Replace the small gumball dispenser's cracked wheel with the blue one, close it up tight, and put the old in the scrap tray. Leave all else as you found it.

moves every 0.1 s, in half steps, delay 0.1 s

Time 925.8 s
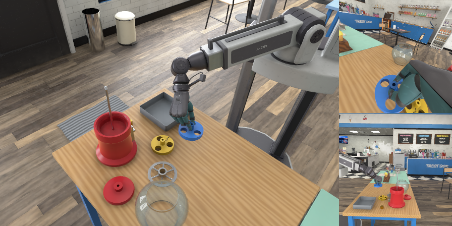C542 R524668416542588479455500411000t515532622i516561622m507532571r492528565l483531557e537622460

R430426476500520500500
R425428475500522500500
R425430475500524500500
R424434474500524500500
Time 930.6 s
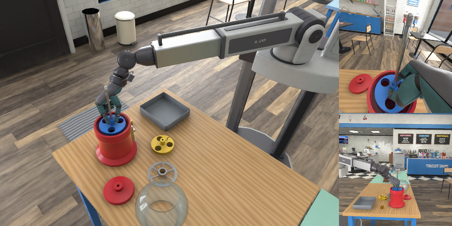C542 R450663414521588458408504462000t516532622i516562622m507533570r492529564l483531556e488616454

R500516500r499500500l501500500
Rt500499500r499500500
R499500497t500499500i500501500
Rt500497500i499503501
Rt500493500i499508501m500500504r500500503l500500503
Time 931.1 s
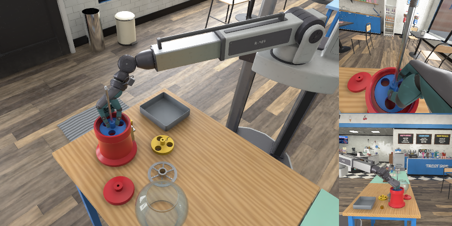C542 R450666414521588458408504462004t516529622i516564622m507533570r492529564l483531556e488619453

Rt499492500i499509501m500501505r500501506l500500508
Rt500495500i500506500m500502511l500500507
Rt500498500m500501506l500501509
Rt500502500i500499500m500500508r499500505
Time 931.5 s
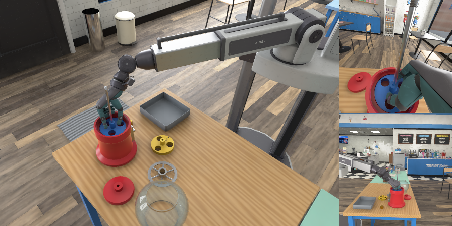C542 R450666414521588458408504462016t515522622i515572623m507534579r492530571l483530564e488619453

R499484502t500499500i500501500m499501506r499500505l500501505
R497460508t500495500i500505500r499500504l500502504
R491452528i500506500r500501503l500501502
R485458552m500501502r500501502l500501502
